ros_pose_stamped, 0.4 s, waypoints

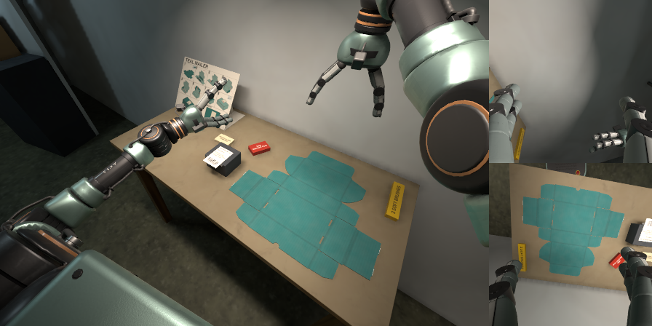R 623 19 446, 0 0 -100, 0 100 0, 126, tips 0 -75 146, 12 74 147, -12 74 147. L 623 344 369, 88 -45 17, -23 -10 97, 126, tips 0 75 145, 12 -74 147, -12 -74 147. Base. Camera 127 38 693, 63 30 -71, 43 -90 0
right_pose: {position: {x: 0.6232, y: 0.0188, z: 0.4457}, orientation: {x: 0.000, y: -1.000, z: 0.001, w: 0.001}}
right_gripper: {position: 0.1261}
right_thumb: {thumb_x: 0.0000, thumb_y: -0.0749, thumb_z: 0.1456}
right_index: {index_x: 0.0115, index_y: 0.0736, index_z: 0.1467}
right_middle: {middle_x: -0.0115, middle_y: 0.0736, middle_z: 0.1467}
left_pose: {position: {x: 0.6226, y: 0.3441, z: 0.3690}, orientation: {x: 0.581, y: 0.281, z: 0.458, w: 0.611}}
left_gripper: {position: 0.1261}
left_thumb: {thumb_x: 0.0000, thumb_y: 0.0751, thumb_z: 0.1454}
left_index: {index_x: 0.0115, index_y: -0.0741, index_z: 0.1465}
left_middle: {middle_x: -0.0115, middle_y: -0.0741, middle_z: 0.1465}
base: {forward: 0.0000, left: 0.0000, turn_left: 0.000}

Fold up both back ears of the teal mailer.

right_pose: {position: {x: 0.6236, y: 0.0182, z: 0.4450}, orientation: {x: 0.000, y: -1.000, z: 0.000, w: 0.001}}
left_pose: {position: {x: 0.6377, y: 0.3730, z: 0.3181}, orientation: {x: 0.436, y: 0.463, z: 0.466, w: 0.615}}
base: {forward: -0.0001, left: -0.0002, turn_left: 0.001}
